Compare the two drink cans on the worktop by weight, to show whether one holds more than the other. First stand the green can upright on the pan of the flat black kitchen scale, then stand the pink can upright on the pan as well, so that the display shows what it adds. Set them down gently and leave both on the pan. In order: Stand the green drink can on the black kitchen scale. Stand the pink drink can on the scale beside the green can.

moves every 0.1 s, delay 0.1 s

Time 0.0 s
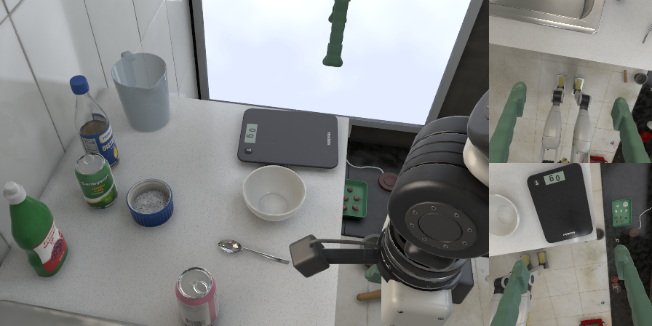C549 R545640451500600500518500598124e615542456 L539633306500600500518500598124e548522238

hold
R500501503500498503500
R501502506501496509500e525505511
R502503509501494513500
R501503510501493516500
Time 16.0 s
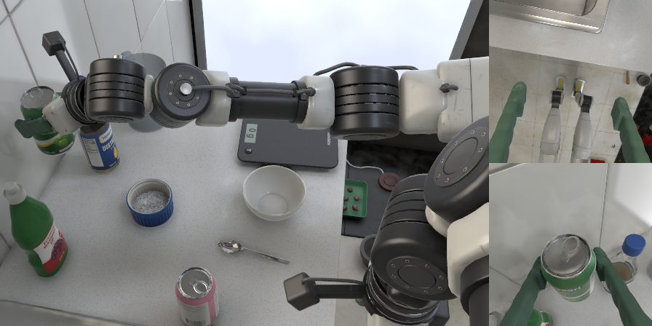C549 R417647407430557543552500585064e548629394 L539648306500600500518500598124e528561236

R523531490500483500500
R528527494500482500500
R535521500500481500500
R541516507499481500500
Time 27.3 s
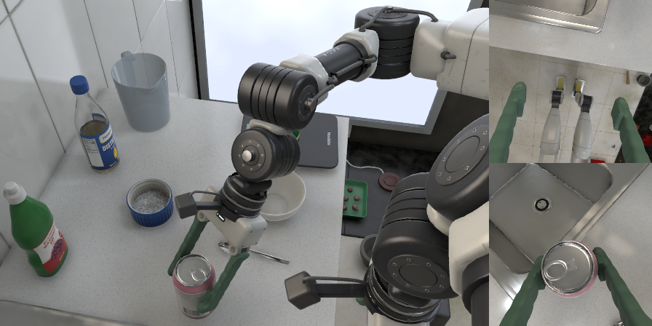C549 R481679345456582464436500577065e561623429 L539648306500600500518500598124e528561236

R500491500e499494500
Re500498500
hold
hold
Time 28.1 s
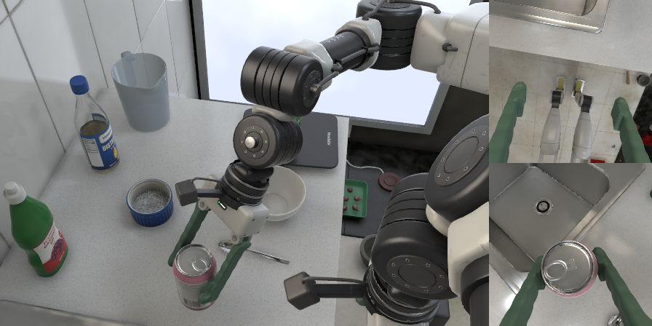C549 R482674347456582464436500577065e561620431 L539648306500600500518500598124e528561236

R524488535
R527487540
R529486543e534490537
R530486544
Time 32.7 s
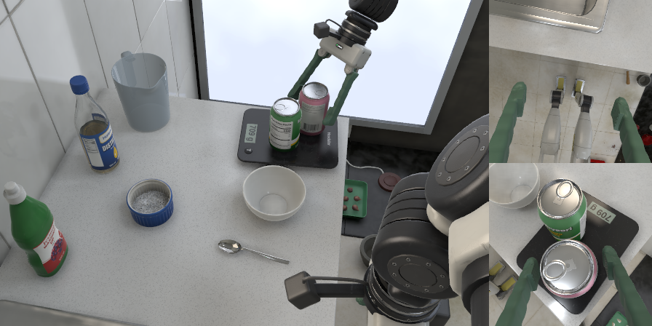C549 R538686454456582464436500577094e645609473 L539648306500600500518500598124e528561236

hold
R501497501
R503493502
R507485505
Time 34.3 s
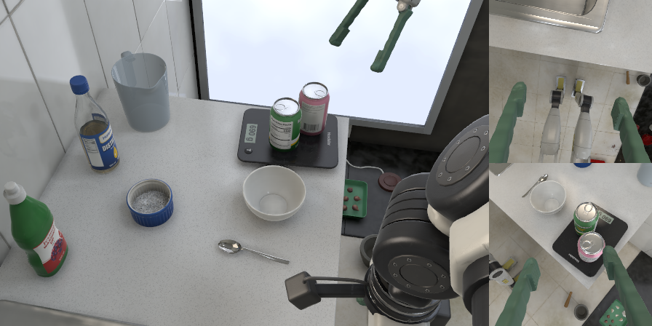C549 R556650454455582464437499577094e661600471 L539648306500600500518500598124e528561236

hold
hold
hold
hold
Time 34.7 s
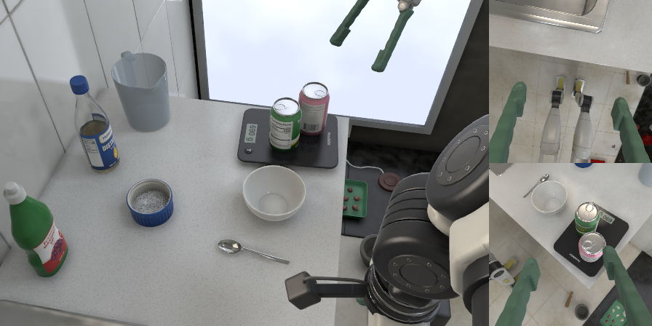C549 R557650454456582464436500577094e661600471 L539648306500600500518500598124e528561236

hold
hold
hold
hold
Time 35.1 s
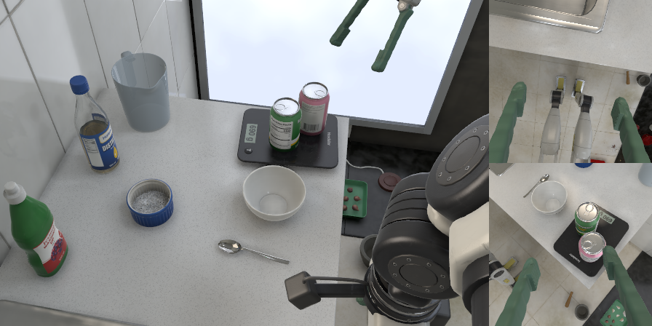C549 R557650454456582464436500577094e661600471 L539648306500600500518500598124e528561236

done
